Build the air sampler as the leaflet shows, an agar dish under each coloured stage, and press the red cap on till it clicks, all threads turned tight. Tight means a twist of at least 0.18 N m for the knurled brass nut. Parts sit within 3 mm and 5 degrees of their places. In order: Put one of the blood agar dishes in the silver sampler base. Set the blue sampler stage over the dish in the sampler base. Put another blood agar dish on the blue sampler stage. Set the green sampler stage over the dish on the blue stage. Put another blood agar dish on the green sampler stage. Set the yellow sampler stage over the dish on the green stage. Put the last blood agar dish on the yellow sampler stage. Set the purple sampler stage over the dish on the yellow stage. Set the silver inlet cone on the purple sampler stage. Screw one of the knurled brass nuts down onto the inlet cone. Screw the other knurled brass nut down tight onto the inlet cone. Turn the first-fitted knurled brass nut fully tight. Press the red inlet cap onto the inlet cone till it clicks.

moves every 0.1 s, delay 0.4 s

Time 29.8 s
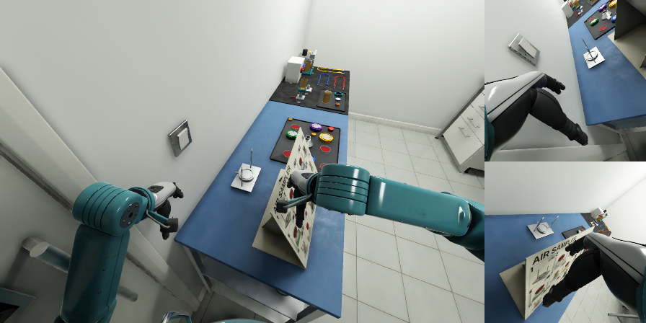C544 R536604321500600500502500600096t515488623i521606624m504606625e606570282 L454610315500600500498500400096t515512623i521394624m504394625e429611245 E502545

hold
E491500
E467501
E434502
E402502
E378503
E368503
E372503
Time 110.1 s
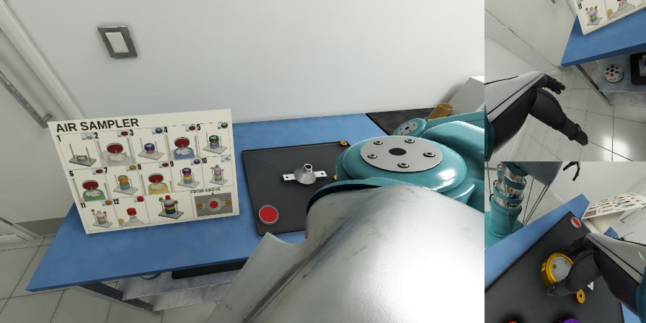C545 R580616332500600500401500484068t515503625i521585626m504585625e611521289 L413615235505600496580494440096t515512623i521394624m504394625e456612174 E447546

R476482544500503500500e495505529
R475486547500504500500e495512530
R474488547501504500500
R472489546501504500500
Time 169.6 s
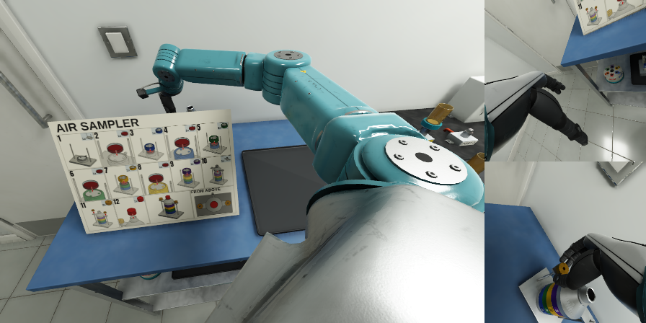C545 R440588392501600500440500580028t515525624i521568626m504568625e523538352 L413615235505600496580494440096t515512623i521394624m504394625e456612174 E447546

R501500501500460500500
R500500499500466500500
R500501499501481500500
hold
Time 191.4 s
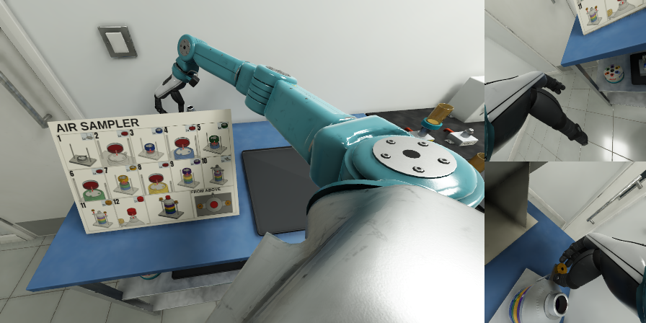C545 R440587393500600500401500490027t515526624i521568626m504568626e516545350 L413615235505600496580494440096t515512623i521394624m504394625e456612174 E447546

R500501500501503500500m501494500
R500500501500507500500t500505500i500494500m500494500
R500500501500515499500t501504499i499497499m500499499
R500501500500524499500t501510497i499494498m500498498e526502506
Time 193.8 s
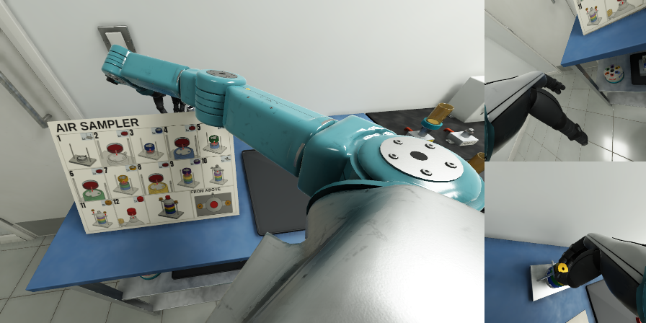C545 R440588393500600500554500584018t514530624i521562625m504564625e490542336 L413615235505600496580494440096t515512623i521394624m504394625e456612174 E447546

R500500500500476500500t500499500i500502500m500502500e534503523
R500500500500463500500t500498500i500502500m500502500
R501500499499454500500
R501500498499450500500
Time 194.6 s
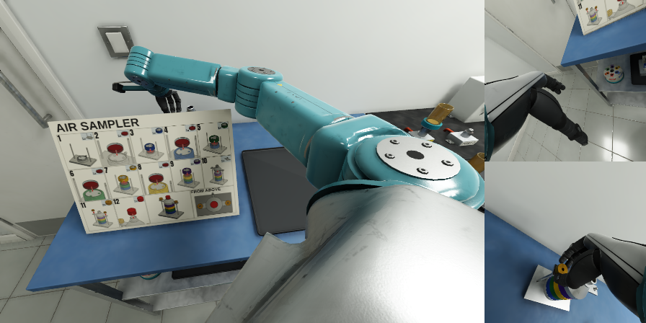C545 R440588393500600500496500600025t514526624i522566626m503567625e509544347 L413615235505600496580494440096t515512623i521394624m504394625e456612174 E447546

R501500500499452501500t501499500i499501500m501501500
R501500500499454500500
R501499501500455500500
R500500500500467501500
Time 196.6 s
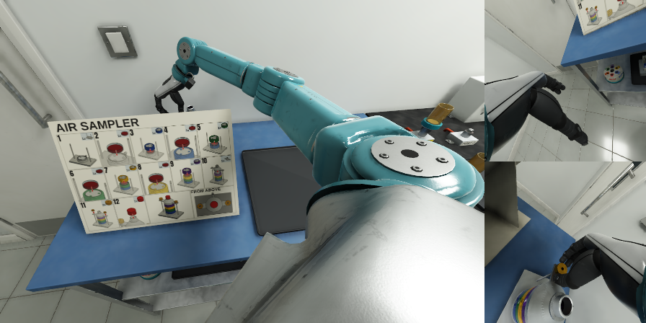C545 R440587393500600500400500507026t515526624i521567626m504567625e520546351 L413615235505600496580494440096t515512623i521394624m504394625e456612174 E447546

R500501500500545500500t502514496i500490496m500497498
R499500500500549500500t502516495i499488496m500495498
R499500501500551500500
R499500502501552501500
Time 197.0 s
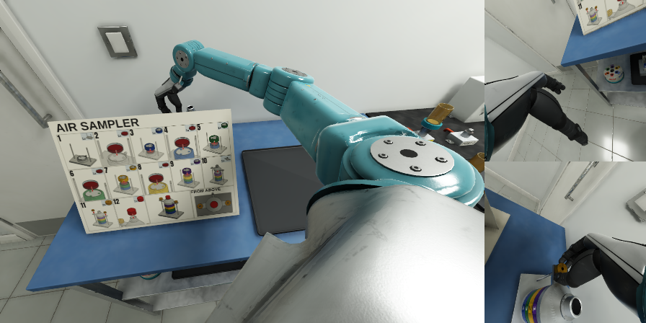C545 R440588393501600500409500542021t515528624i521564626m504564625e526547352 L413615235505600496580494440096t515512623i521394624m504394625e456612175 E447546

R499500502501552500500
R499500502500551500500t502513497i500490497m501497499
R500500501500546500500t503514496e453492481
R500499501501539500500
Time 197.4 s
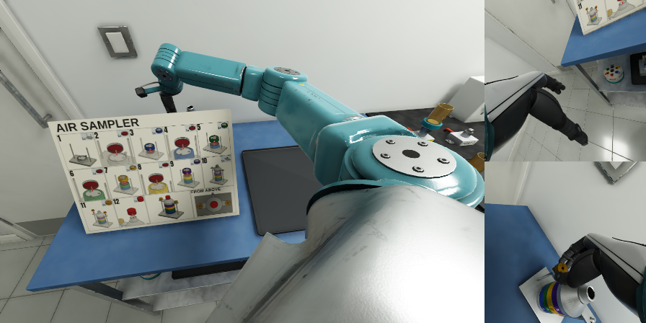C545 R440588393500600500459501591018t514530624i521563625m504563625e522546351 L413615235505600496580494440096t515512623i521394624m504394625e456612175 E447546

R499499502501534500500
R500500501500524500500t503512497i499492498
R500500500500511500500t503514496
Rt504515496i499490497m500496499
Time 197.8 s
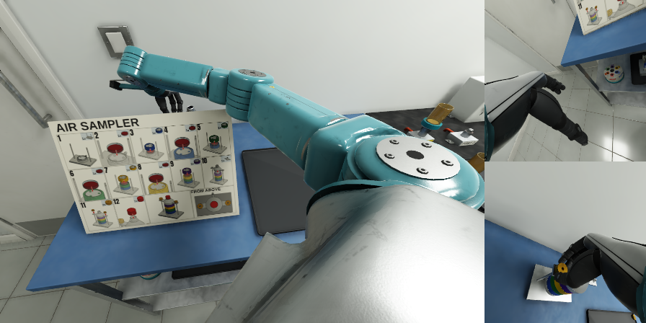C545 R440588393500600500528500596019t514529624i522562625m504563625e504545345 L413615235505600496580494440096t515512623i521394624m504394625e456612175 E447546

Rt503511497i499492497m500498499
hold
Rt501505499i499497499m500499500
R500500501500498500500t499500500i500500501m501500500
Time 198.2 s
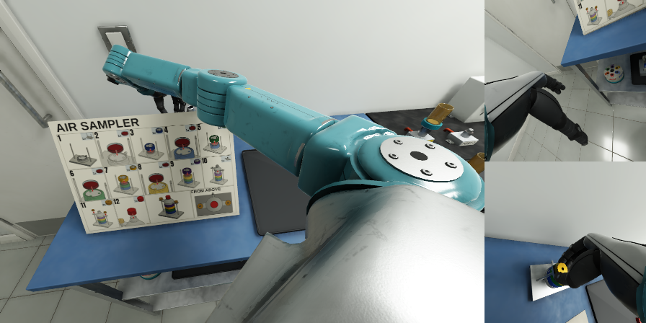C545 R440588393500600500554500584019t514529624i522562626m504563625e490542336 L413615235505600496580494440096t515512623i521394624m504394625e456612175 E447546

R499500501500491500500t500499500i500501500m500501500
R499500500500482500500t500499500i500501500m500502500
R500500500500470500500t501498500i500502500m500502500
R501500499500458500500i500503500m500502500e549506527
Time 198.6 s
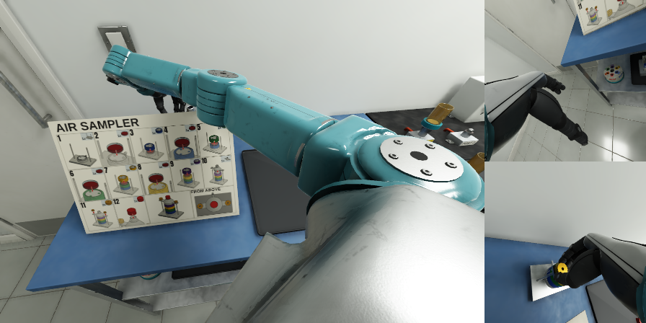C545 R440588393500600500554500584020t514529624i521563626m504563625e490542336 L413615235505600496580494440096t515512623i521394624m504394625e456612175 E447546

R501501498499452500500t500498500
R501500498499449500500
R501500499499449500500t500500499i500502500
R501500499499449501500t500501500m500501500e536501508
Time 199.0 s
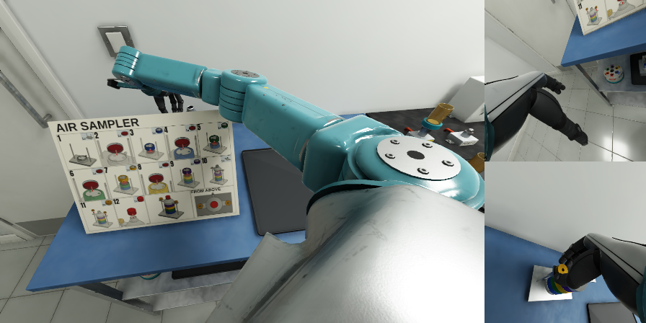C545 R440588394500600501523499597024t515526624i521565626m505566625e500544343 L413615235505600496580494440096t515512623i521394624m504394625e456612174 E447546

R501500500499450501500
R501499500500452501500
R500500501500453500500
R500500501499454500500
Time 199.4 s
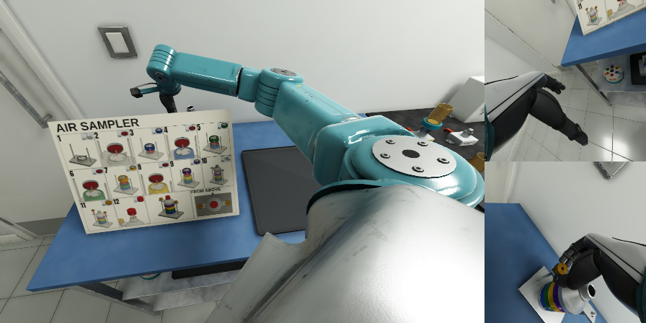C545 R440588393501600500451500587027t515525624i521567626m504567625e520546351 L413615235505600496580494440096t515512623i521394624m504394625e456612174 E447546

R500499500500459501500
R500499499500476501500
R500500500500491500500
hold
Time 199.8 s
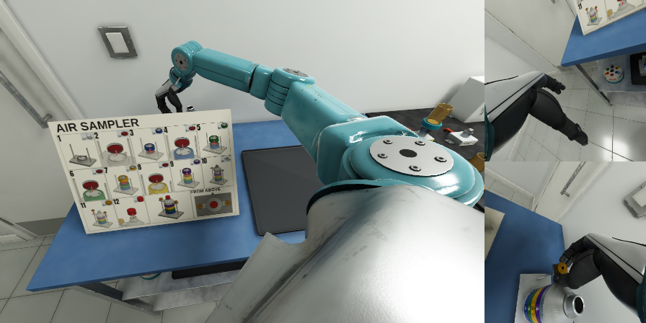C545 R440588393501600500406501534027t515526624i521568626m504568625e526547352 L413615235505600496580494440096t515512623i521394624m504394625e456612174 E447546

hold
R500501500500503500500t500504500i500495500m500496500
R500501500500506500500t500505500i500494500m500495500
R500500500501513500500t500505500i500493500m500495500
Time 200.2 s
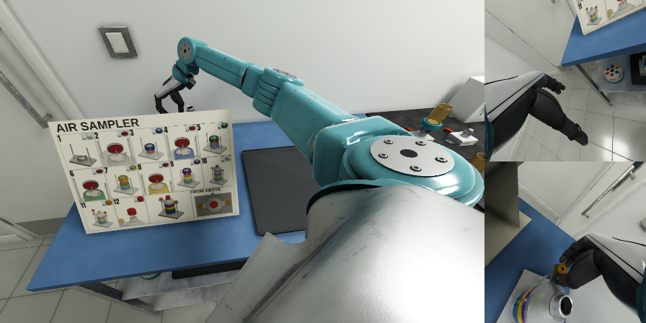C545 R440588393500600500400500504027t515526624i521568626m504568625e520547351 L413615235505600496580494440096t515512623i521394624m504394625e456612174 E447546

R500500500500521500500t501501500i500498499m499500500
R500501500500532500500t501507498i499495498m500499499
R500501500500541499500t502513496i499492497m500497498
R499500501500547500500
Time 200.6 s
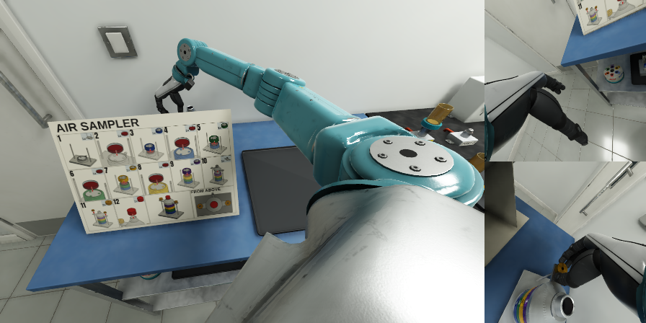C545 R440588393500600500401500511021t515528625i522564626m504564625e521547351 L413615235505600496580494440096t515512623i521394624m504394625e456612174 E447546

R499499501500550501500i499491497m500495498
R499499501500551501500t502513496i499490497
R499499502500552500500t502514496
R500499502501552500500i499490497
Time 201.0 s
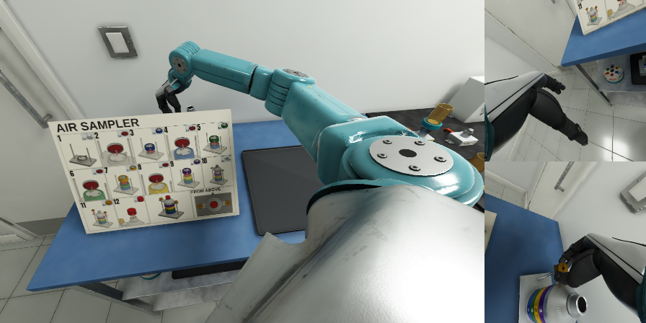C545 R440588393501600500418501557019t515530624i521563625m504564625e526547352 L413615235505600496580494440096t515512623i521394624m504394625e456612174 E447546

R500499502501551500500
R500499502501545500500e454491481
R500499501500538500500
R500499501500533500500
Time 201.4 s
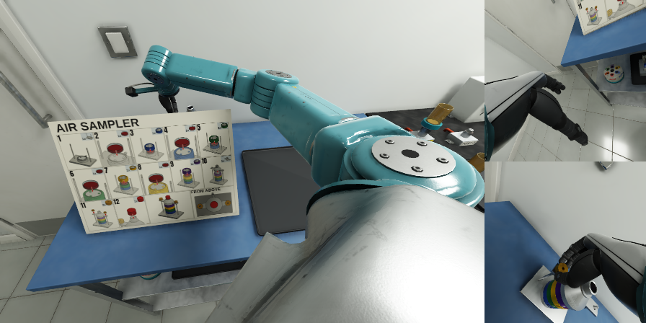C545 R440588393500600499479501598019t514530624i521563625m504564625e518547350 L413615235505600496580494440096t515512623i521394624m504394625e456612174 E447546

R501499501500523500500
R501499500
R501499500501502500500
hold
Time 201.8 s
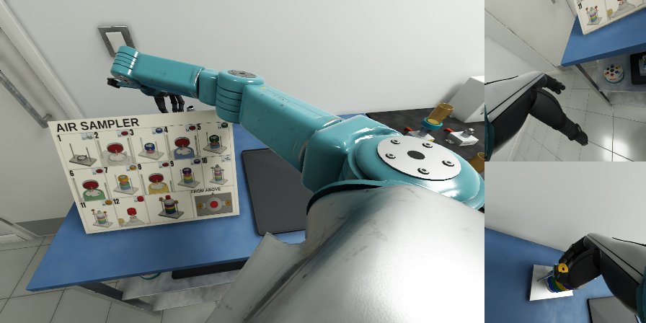C545 R440588393500600500541500591019t514530624i521562625m504564625e499544342 L413615235505600496580494440096t515512623i521394624m504394625e456612174 E447546

hold
R500499500500499499500t503513496i500492497
R500499500500496500500t501506499i500496499m500498500
R500499500500488500500t500499500i499500500m500501500
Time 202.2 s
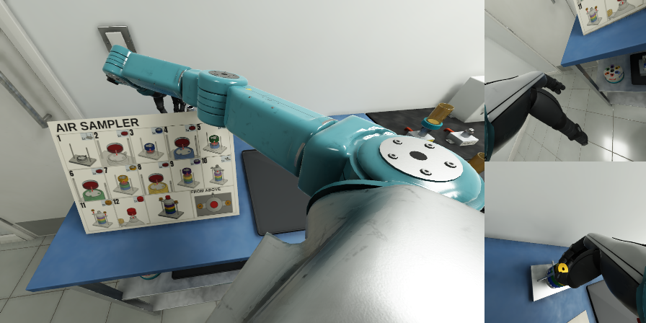C545 R440588393500600500554500584019t514530624i521562625m504564625e490542336 L413615235505600496580494440096t515512623i521394624m504394625e456612174 E447546

R500499500500478500500i499501500
R500500500499465500500t500499500i500502500m500502500
R501500499499454500500t500499500i500502500m500503500e552504526
R502500499500450500500t499498500i500502500
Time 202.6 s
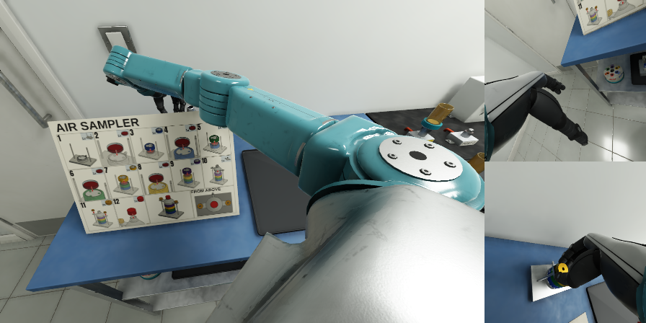C545 R440588394500600501550499586020t514529624i521563625m504564625e491543337 L413615235505600496580494440096t515512623i521394624m504394625e456612175 E447546

R502501498499449500500m500501500
R501501498499448500500t499499499
R500500499499449500500t500500499i500502500
R500500500500451500500
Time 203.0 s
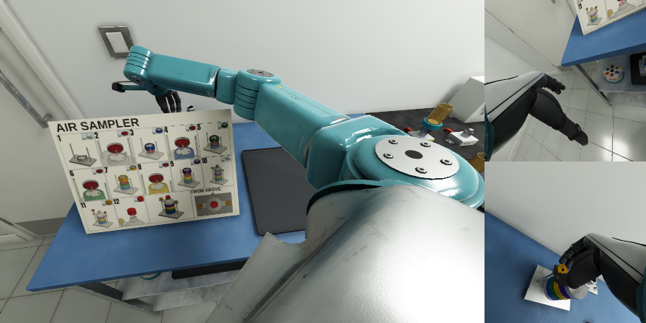C545 R440587393500600501497499600025t514526625i521565625m504567625e508545347 L413615235505600496580494440096t515512623i521394624m504394625e456612175 E447546

R501500500500452501500t500501500
R501500500499453501500t501500501
R501500501499454500500
R500501500500465500500m500501500
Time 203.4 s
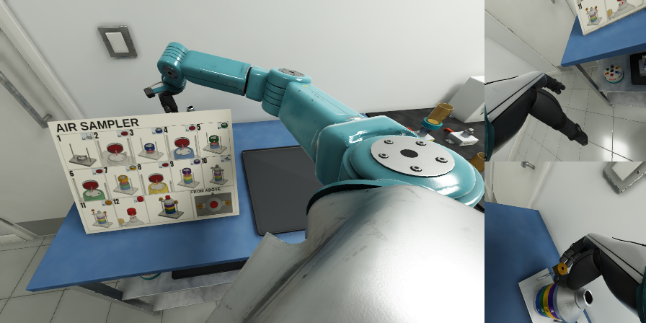C545 R440588393501600500430501571027t514526624i521567625m504567625e524547352 L413615235505600496580494440096t515512623i521394624m504394625e456612174 E447546

R499500499501483501500
hold
R501500500500500500500
Rt500501500i500499500
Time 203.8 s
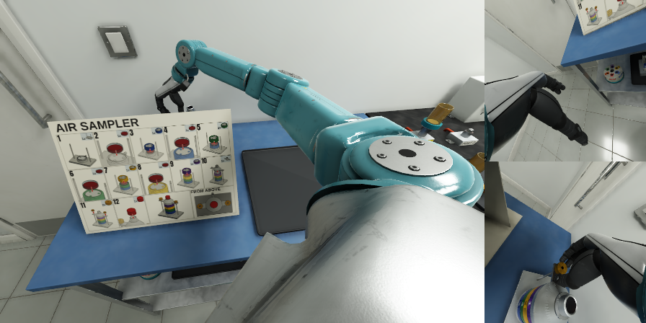C545 R441588393501600500401501513027t515526624i521568625m504567625e523548351 L413615235505600496580494440096t515512623i521394624m504394625e456612174 E447546

R500500500500502500500t500506500i500495500m500495500
R500500500500503500500
R500500500500509499500t500505500i500495500m500495500
R500500500500517499500t501502499i500498499m501500500e513497503
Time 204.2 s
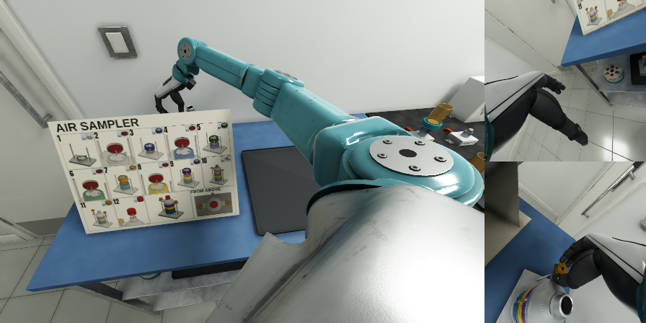C545 R440588393500600500400500505028t515526625i521568625m504568625e520547351 L413615235505600496580494440096t515512623i521394624m504394625e456612175 E447546

R500501500500528500500t501508497i500495498m501499499
R500501500500538500500t502514495i500492497m500497498
R499500500500544500500t502516495i499489497m500495498
R498500501500547500500t502515496
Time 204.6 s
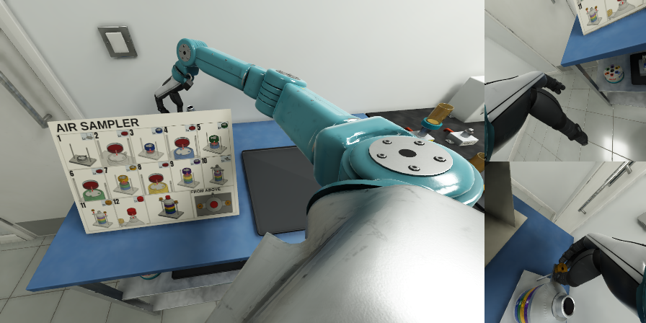C545 R440588393501600500401501515020t514529625i521564626m504564625e521548351 L413615235505600496580494440096t515512623i521394624m504394625e456612175 E447546

R499500501500547501500
R499500502501547501500
R499500502501547500500e467496492
R500500502500547500500
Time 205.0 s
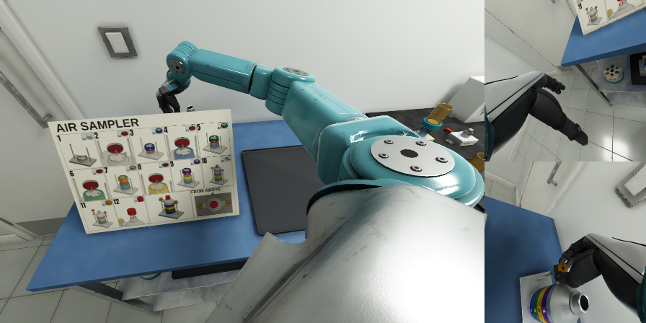C545 R440588393501600500424501565018t514531624i521564625m504564625e527546352 L413615235505600496580494440096t515512623i521394624m504394625e456612175 E447546

R500500502500546500500
R500500502500546500500
R500500501501534500500
R500500500501516500500
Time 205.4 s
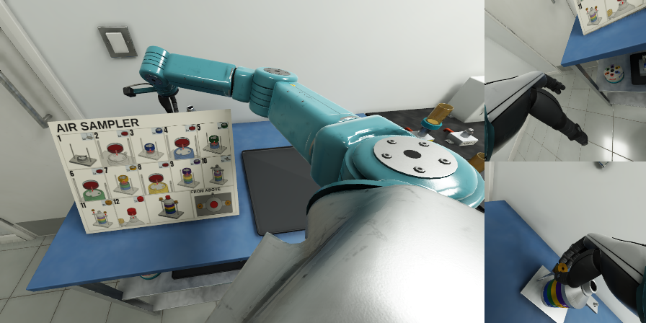C545 R440588393500600500483500599018t514530624i521563625m504563625e517546350 L413615235505600496580494440096t515512623i521394624m504394625e456612175 E447546

hold
hold
Rt504516495i500491497
Re500495501
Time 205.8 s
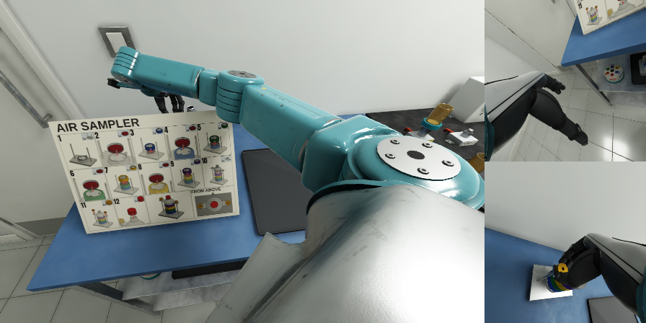C545 R440588393500600500538500593018t514530624i521562625m504563625e499544342 L413615235505600496580494440096t515512623i521394624m504394625e456612175 E447546

Re500490502
hold
Re500489502
hold
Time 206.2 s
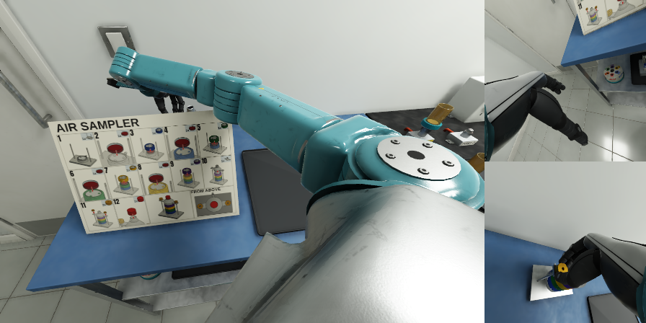C545 R440588393500600500539500592018t514530624i521563625m504563625e498544341 L413615235505600496580494440096t515512623i521394624m504394625e456612174 E447546

hold
hold
R500500501500499500500t502512497i499493498m500497499
R500500501500497500500t501504499i500498499m500499499e503496502
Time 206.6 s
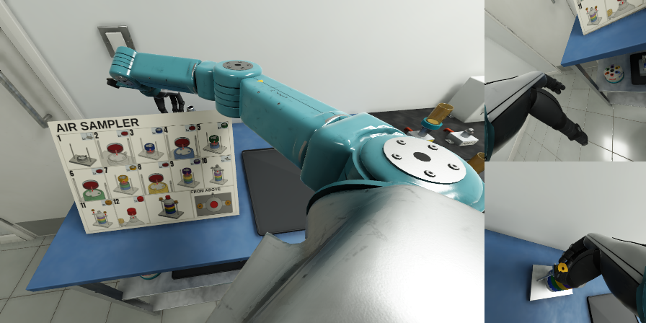C545 R440588393500600500539500592018t515530624i522563625m504563625e498540342 L413615235505600496580494440096t515512623i521394624m504394625e456612175 E447546

R500500500500488500500t500499500i500501500m500501500
R500500500500477500500t500499500i500501500m500502500
R500500500500464500500t500499500i500502500m500502500
R500500499499455500500t500498500i500503500m500503500
R501500499499450500500i500502500m500501500e544500515
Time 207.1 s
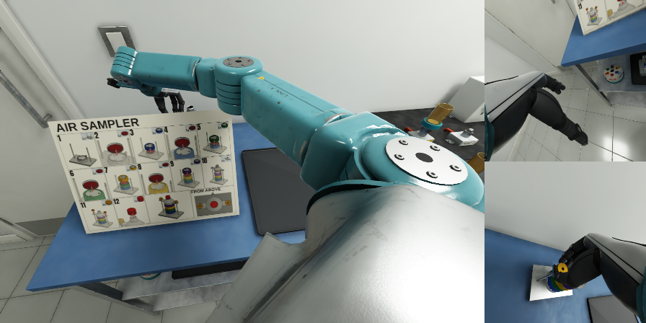C545 R440588393500600500535500594020t515529624i521563625m504564625e499539343 L413615235505600496580494440096t515512623i521394624m504394625e456612175 E447546

R501500499499449500500
R501500499500449500500i500501500m500501500
R500500499500451501500
R500500500499454501500
